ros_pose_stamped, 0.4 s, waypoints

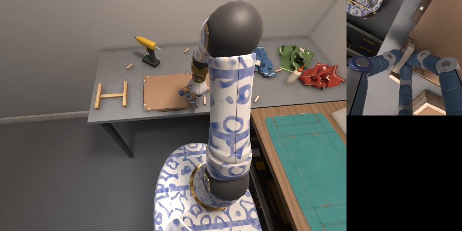R 450 -8 43, -11 1 -99, 99 0 -11, 7, tips 0 -12 147, 8 8 144, -8 8 145. Base. Head -6 60. Camera 6 145 703, 49 -5 -87, -10 -100 0
pose: {position: {x: 0.4501, y: -0.0077, z: 0.0426}, orientation: {x: -0.706, y: -0.706, z: 0.034, w: 0.042}}
gripper: {position: 0.0065}
thumb: {thumb_x: 0.0000, thumb_y: -0.0123, thumb_z: 0.1470}
index: {index_x: 0.0076, index_y: 0.0077, index_z: 0.1442}
middle: {middle_x: -0.0075, middle_y: 0.0076, middle_z: 0.1447}
base: {forward: 0.0000, left: 0.0000, turn_left: 0.000}
head: {pan: -0.099, tilt: 1.052}

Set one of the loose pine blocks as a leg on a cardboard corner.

pose: {position: {x: 0.4472, y: -0.0071, z: 0.0314}, orientation: {x: -0.705, y: -0.707, z: 0.034, w: 0.043}}
gripper: {position: 0.0081}
thumb: {thumb_x: 0.0000, thumb_y: -0.0136, thumb_z: 0.1472}
index: {index_x: 0.0086, index_y: 0.0082, index_z: 0.1444}
middle: {middle_x: -0.0089, middle_y: 0.0082, middle_z: 0.1447}
base: {forward: 0.0000, left: -0.0001, turn_left: 0.000}
